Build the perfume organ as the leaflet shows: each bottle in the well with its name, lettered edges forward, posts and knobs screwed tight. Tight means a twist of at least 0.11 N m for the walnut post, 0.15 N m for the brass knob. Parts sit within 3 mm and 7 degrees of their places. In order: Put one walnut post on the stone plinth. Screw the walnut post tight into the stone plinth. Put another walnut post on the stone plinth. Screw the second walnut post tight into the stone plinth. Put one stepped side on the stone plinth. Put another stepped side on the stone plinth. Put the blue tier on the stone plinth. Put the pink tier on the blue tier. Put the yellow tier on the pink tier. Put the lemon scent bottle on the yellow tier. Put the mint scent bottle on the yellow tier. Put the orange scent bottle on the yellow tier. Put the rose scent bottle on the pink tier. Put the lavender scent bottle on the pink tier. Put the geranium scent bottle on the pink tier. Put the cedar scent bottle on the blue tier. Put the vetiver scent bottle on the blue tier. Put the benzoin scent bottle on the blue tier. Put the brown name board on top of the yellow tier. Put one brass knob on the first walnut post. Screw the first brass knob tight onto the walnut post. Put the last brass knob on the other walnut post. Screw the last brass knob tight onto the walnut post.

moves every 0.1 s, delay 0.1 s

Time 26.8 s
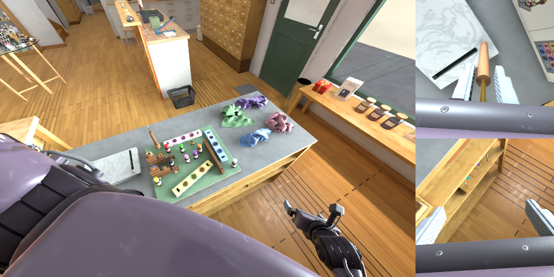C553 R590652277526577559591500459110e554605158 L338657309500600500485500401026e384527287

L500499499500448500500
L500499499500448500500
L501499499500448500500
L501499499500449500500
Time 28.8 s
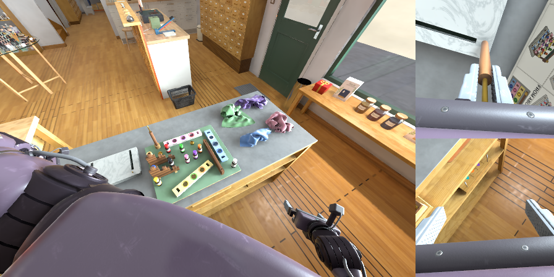C553 R590652277526577559591500459110e554605158 L338657309500600500552500415017e381528281

L501499498500554500500
L501499498500554500500
L501499498500553501500
L501499498500553500500
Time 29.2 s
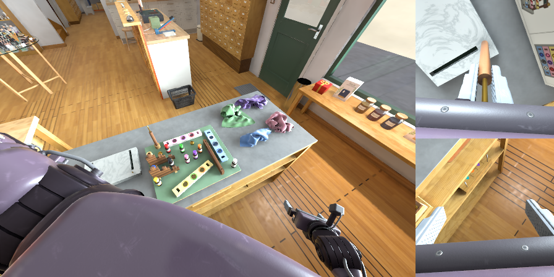C553 R590652277526577559591500459110e554605158 L338657309500600500473500404017e383527286

L501499497500554500500
L501499497500554501500
L501499497500553500500
L501499497500553500500
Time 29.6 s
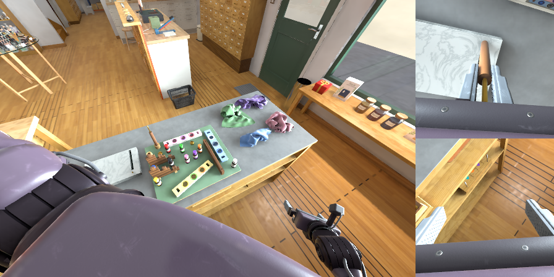C553 R590652277526577559591500459110e554605157 L338657309500600500411500455017e386527291

L501499497500554500500
L500499497500554500500
L500499497500553500500
L500499497500553500500
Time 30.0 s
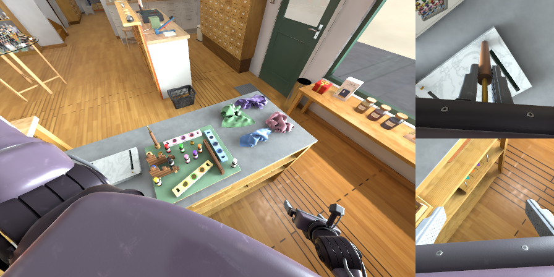C553 R590652277526577559591500459110e554605157 L338657309500600500407500536017e389529296

L500499497500553500500
L500499497500553500500
L499498497500554500500
L499498497500554500500e507510513
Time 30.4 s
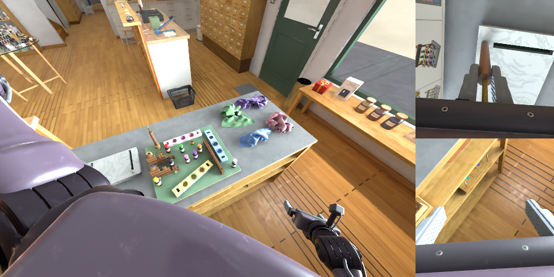C553 R590652277526577559591500459110e554605157 L338657309500600500463500593017e391531301

L499498497500554500500
L499498497500553500500
L499498497500550500510
L499498497500531500500
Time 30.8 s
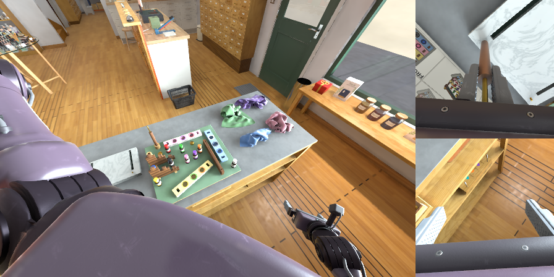C553 R590652277526577559591500459110e554605157 L338657309500600500543500590017e394535306

L499498498500511500500
hold
hold
L500499499
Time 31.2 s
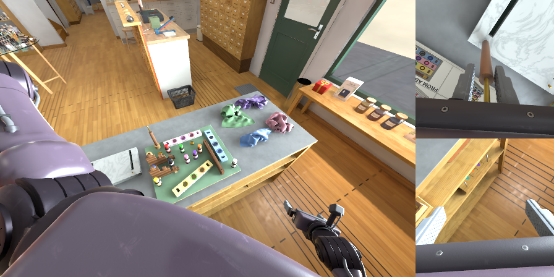C553 R590652277526577559591500459110e554605158 L338657308500600500559500581027e395537308

hold
hold
hold
hold
hold
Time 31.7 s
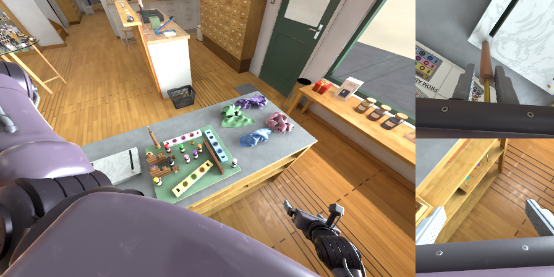C553 R590652277526577559591500459110e554605158 L338657309500600500559500581027e395537308

L501499499500477500500
L501499499500455500500
L500499498500448500500
L500499498500447500500
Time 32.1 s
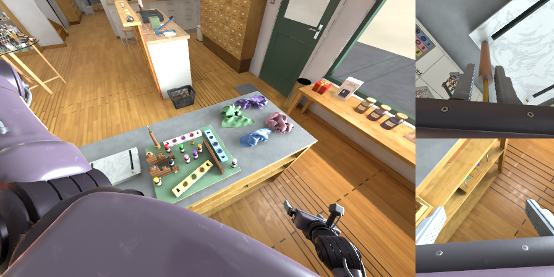C553 R590652277526577559591500459110e554605158 L338657309500600500519500598027e394535306

L501499499500447500500
L501499499500447500500
L501499498500447500500
L501499499500447501500
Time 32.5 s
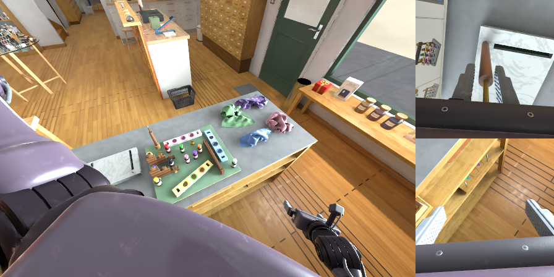C553 R590652277526577559591500459110e554605158 L338657309500600500441500581027e391531301

L500499499500447501500
L500499499500447500500
L501499499500447500500
L500499499500447500500
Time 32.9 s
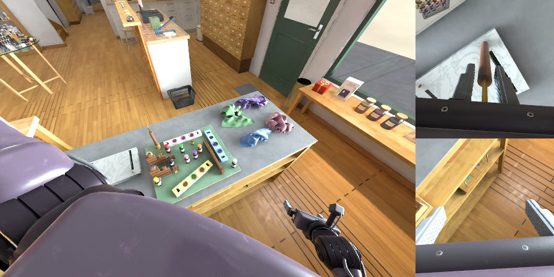C553 R590652277526577559591500459110e554605158 L338657309500600500401500512027e388529296

L501499499500447500500
L501499498500447500500
L501499498500447500500
L501499499500447500500
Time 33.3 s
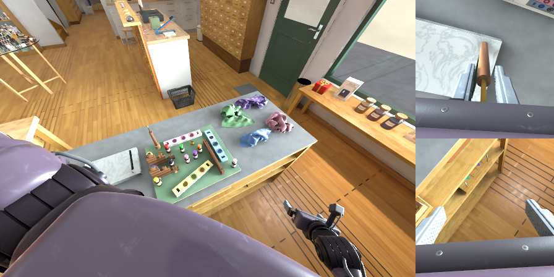C553 R590652277526577559591500459110e554605158 L338657309500600500424500435027e386527291

L500499500500447501500
L500499499500448501500
L501499499500447500500
L500499499500447500500
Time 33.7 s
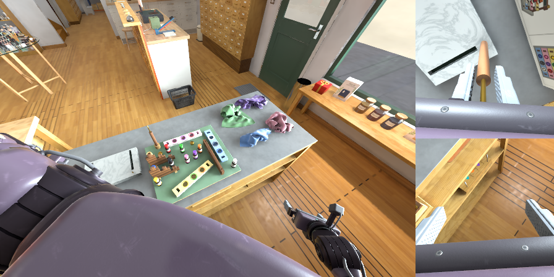C553 R590652277526577559591500459110e554605158 L338657309500600500495500400027e383527286

L500499499500447500500
L501499499500447500500
L501499499500447500500
L500499499500447500500
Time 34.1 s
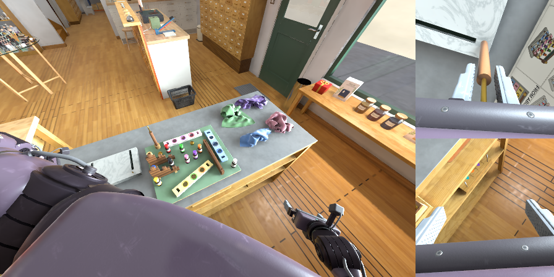C553 R590652277526577559591500459110e554605158 L338657309500600500570500428027e381528280

L500499499500447500500
L501499499500448500500
L501499500500447500500
L500499499500450500473
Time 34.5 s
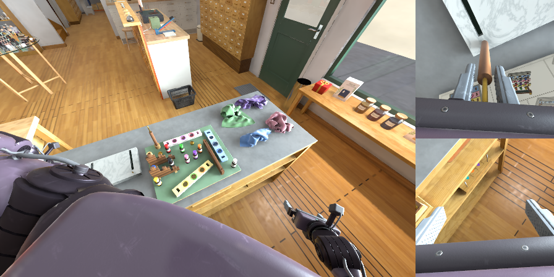C553 R590652277526577559591500459110e554605158 L338657309500600500600500501027e379530275

L500499499500469500500
L501499499500493500500
L501499499500522500500
L500499499500544500500
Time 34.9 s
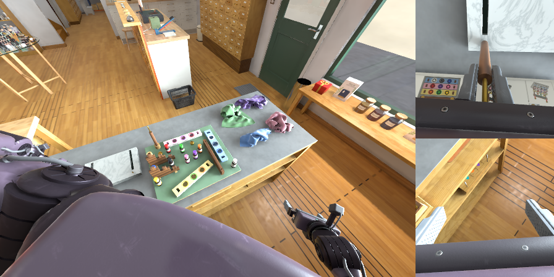C553 R590652277526577559591500459110e554605158 L338657309500600500595500532017e378531273

L500499499500552501500
L501499499500553501500
L500499499500554500500
L501499498500554500500
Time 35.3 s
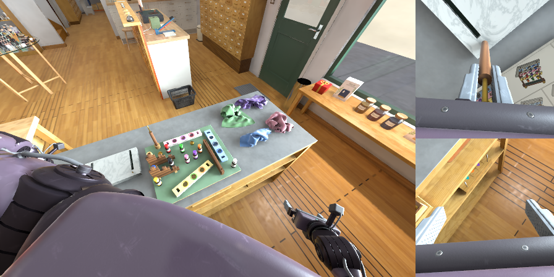C553 R590652277526577559591500459110e554605158 L338657309500600500589500455016e379529277

L501499498500553501500
L501499498500553500500
L501499498500554500500
L501499498500554501500
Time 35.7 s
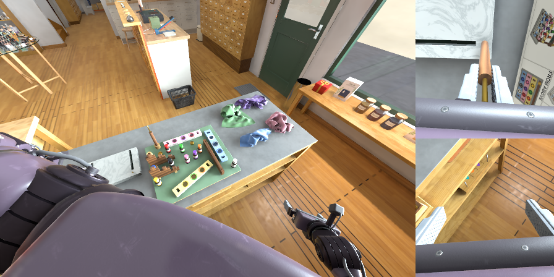C553 R590652277526577559591500459110e554605158 L338657309500600500528500404016e382528282

L501499498500554500500e507500516
L501499498500553500500
L501499498500553501500
L501499497500554500500
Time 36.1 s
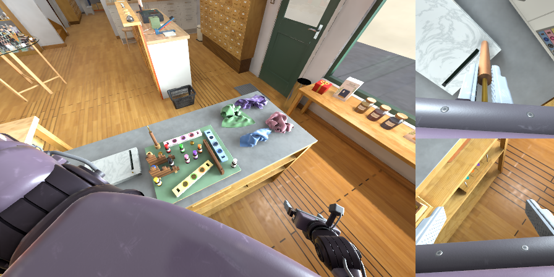C553 R590652277526577559591500459110e554605158 L338657309500600500448500415016e384527288

L501499497500554500500
L501498497500553500500
L500498497500553500500
L500498497500554500500
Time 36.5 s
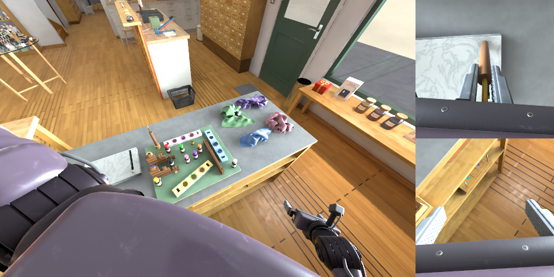C553 R590652277526577559591500459110e554605157 L338657309500600500402500481016e387528293

L500498497500553500500
L500498497500553500500
L500498497500554500500
L500498497500554500500
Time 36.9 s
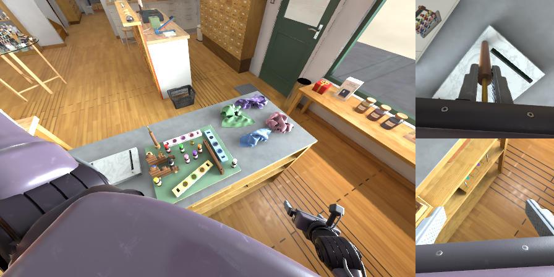C553 R590652277526577559591500459110e554605157 L338657309500600500419500559016e389530298

L500498497500553500500
L500498497500553500500
L500498497500553500500
L499498497500554500500
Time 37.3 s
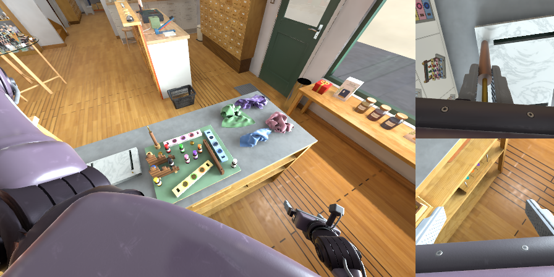C553 R590652277526577559591500459110e554605157 L338657309500600500489500599016e392532303

L499498497500554500500
L499498497500550501510
L500498497500531501500
L499498498500511500500
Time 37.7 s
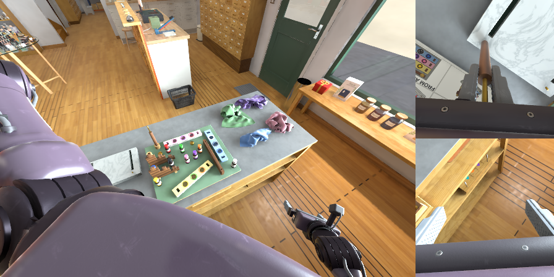C553 R590652277526577559591500459110e554605157 L338658309500600500561500580016e395536307

hold
L500498499
hold
hold
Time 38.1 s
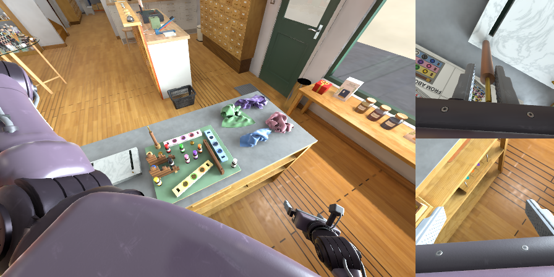C553 R590652277526577559591500459110e554605158 L338657309500600500564500577026e395537308

hold
hold
hold
hold
L501499498500477500500
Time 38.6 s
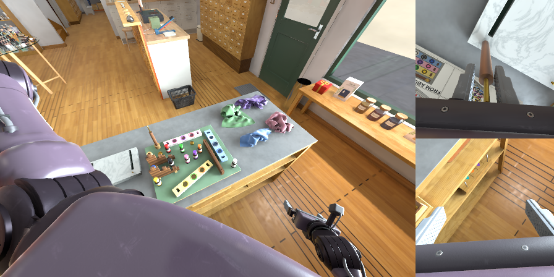C553 R590652277526577559591500459110e554605158 L338657309500600500564500577026e395537308

L501499499500454500500
L500499499500447500500e495494492
L500499498500447500500
L501499498500446500500
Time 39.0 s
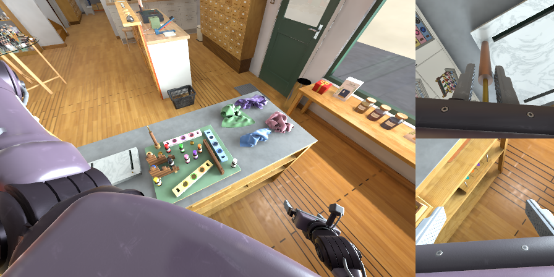C553 R590652277526577559591500459110e554605158 L338657309500600500504500600026e393534305

L501499499500446500500
L501499498500446500500
L500499499500447501500
L500499499500447501500
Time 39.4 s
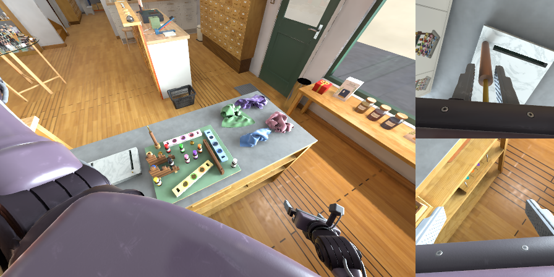C553 R590652277526577559591500459110e554605158 L338657309500600500429500570026e391531300

L501499499500446500500
L501499498500446500500
L501499499500447500500
L501499499500447500500
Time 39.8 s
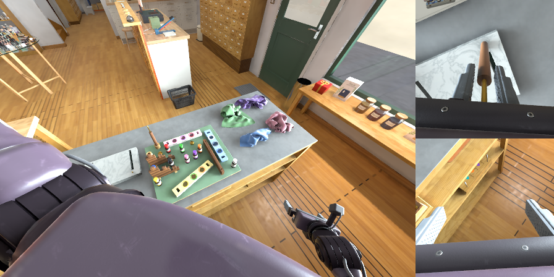C553 R590652277526577559591500459110e554605158 L338657309500600500400500505026e388528295

L500499499500446500500
L500499499500446500500
L501499499500447501500
L501499499500447501500
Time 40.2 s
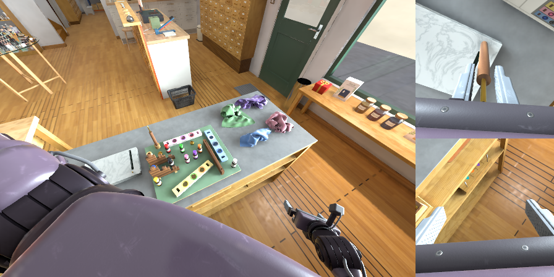C553 R590652277526577559591500459110e554605158 L338657309500600500429500430026e385527290

L500499499500447500500
L500499499500446500500
L500499499500446500500
L501499499500447500500
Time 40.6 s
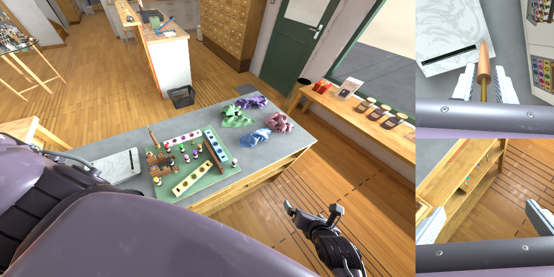C553 R590652277526577559591500459110e554605158 L338657309500600500514500401026e383527285

L501499499500447501500
L501499499500446500500
L500499499500446500500
L500499499500447500500
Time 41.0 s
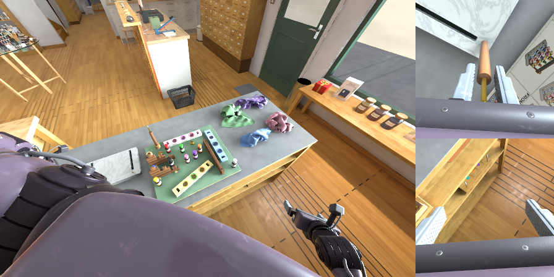C553 R590652277526577559591500459110e554605158 L338657309500600500582500443026e380528279

L501499499500447500500
L501499499500446500500
L501499499500450500474
L501499499500469500500
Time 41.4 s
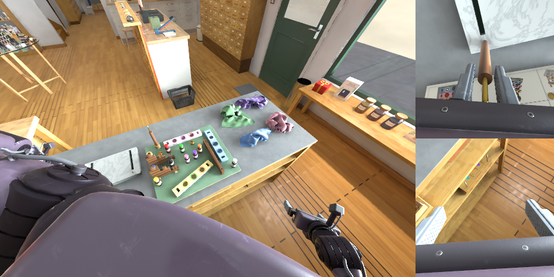C553 R590652277526577559591500459110e554605158 L338657309500600500598500522026e378530274

L500499499500493500500
L500499500500521500500
L501499500500543500500
L500499499500553500500
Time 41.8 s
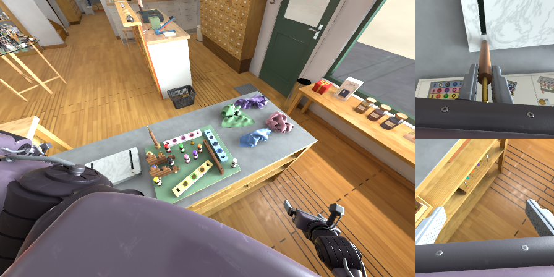C553 R590652277526577559591500459110e554605158 L338657309500600500599500516017e378531273

L500499499500554500500
L501499499500554501500
L501499499500554501500
L501499499500553500500
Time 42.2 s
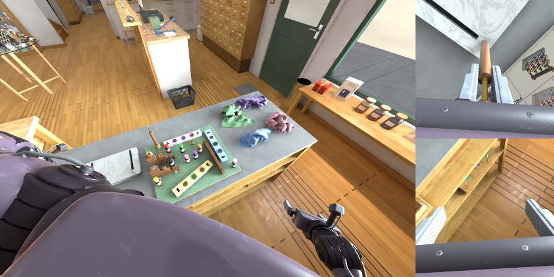C553 R590652277526577559591500459110e554605158 L338657309500600500578500438017e380528278

L501499499500553500500
L501499499500554500500
L501499498500554500500
L501499498500553500500
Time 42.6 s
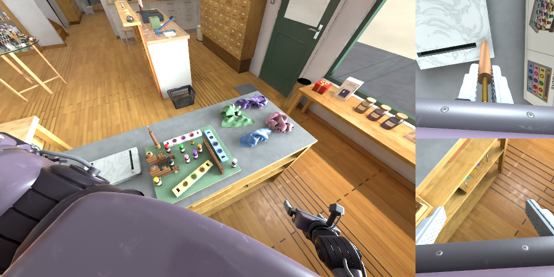C553 R590652277526577559591500459110e554605158 L338657309500600500507500400017e382527283

L502499498500554500500
L502499497500554500500
L501499497500553500500
L501499497500553500500e507503515
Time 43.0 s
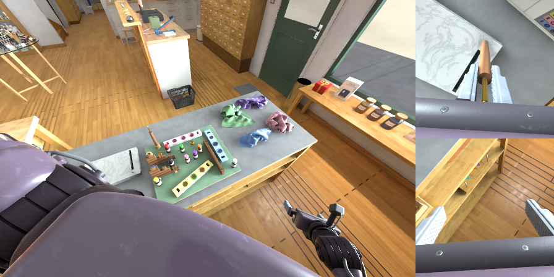C553 R590652277526577559591500459110e554605158 L338657309500600500431500427017e385527288

L501499497500553500500
L501499497500554500500
L501499497500554500500
L500498496500553500500
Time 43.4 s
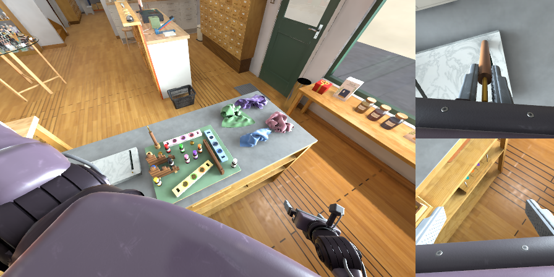C553 R590652277526577559591500459110e554605157 L338657309500600500400500501017e388528294

L500498496500553500500
L500498496500554500500
L500498497500554500500
L499498497500553500500
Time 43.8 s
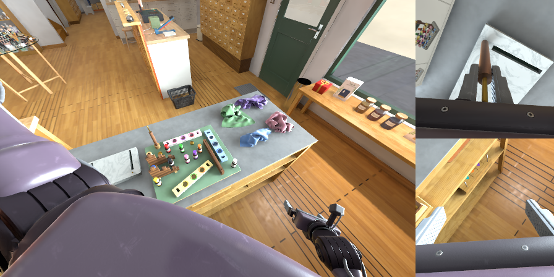C553 R590652277526577559591500459110e554605157 L338657309500600500426500567017e390530299

L499498497500554501500
L499498497500554501500
L499498497500553501500
L499498497500553501500
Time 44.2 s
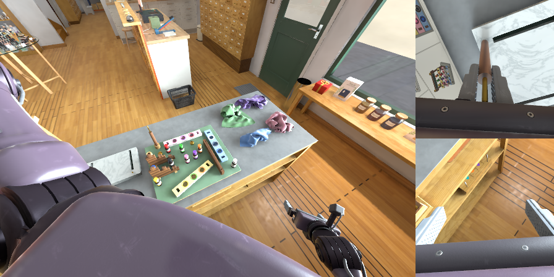C553 R590652277526577559591500459110e554605157 L338657309500600500510500600017e393533304

L499498497500550501510
L499498498500531501500
L499498498500511501500
hold
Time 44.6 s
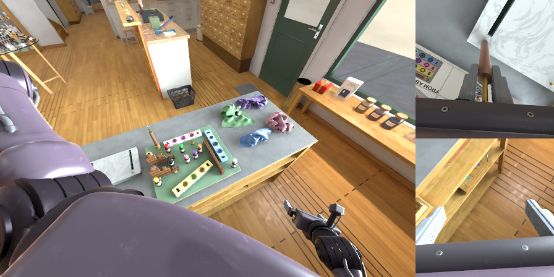C553 R590652277526577559591500459110e554605157 L338657309500600500563500577017e395536308

hold
L500498499500500500500
L500499500
hold
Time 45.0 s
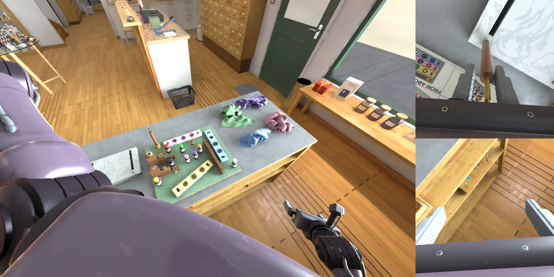C553 R590652277526577559591500459110e554605158 L338657309500600500564500577027e395536308

hold
hold
L501499498500478500500
L501499499500456500500
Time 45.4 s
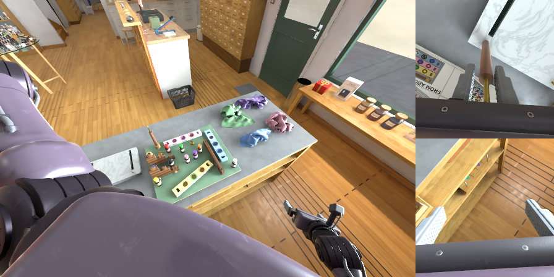C553 R590652277526577559591500459110e554605158 L338657309500600500560500580027e395536308

L500499499500449500500
L500499498500449500500
L501499498500449501500
L501499499500448501500
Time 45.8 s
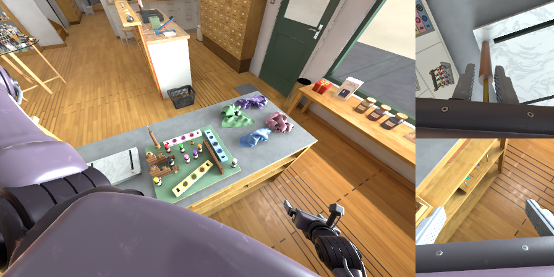C553 R590652277526577559591500459110e554605158 L338657309500600500487500599027e392533304

L500499499501449500500
L500499499501449500500e495497492
L500499499500449500500
L501499499500449500500
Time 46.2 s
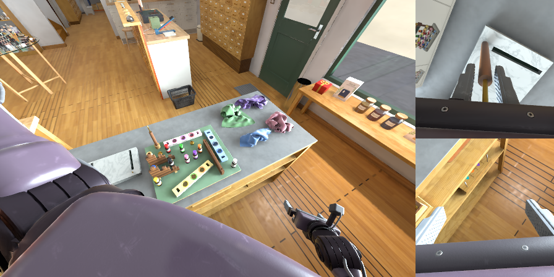C553 R590652277526577559591500459110e554605158 L338657309500600500420500560027e390530300

L501499499500449500500
L501499499500449500500
L501499498500449500500
L501499498500449500500
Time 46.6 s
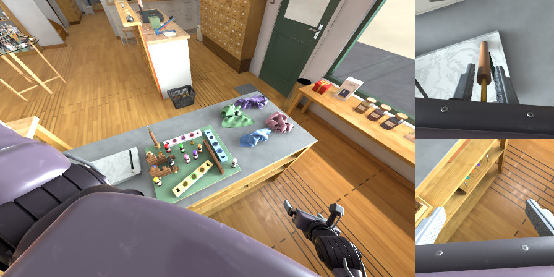C553 R590652277526577559591500459110e554605158 L338657309500600500401500486027e388528295

L501499499500449500500
L500499499500449500500
L500499499500449501500
L501499499500449501500
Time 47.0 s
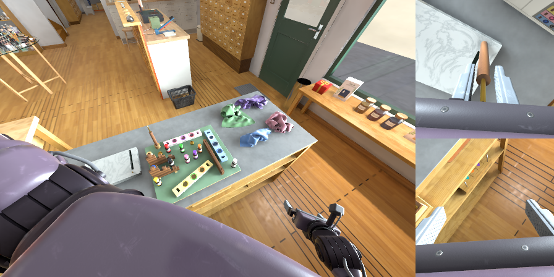C553 R590652277526577559591500459110e554605158 L338657309500600500440500420027e385527290

L501499499500449500500
L500499499500449500500
L500499499500449500500
L500499499500449500500
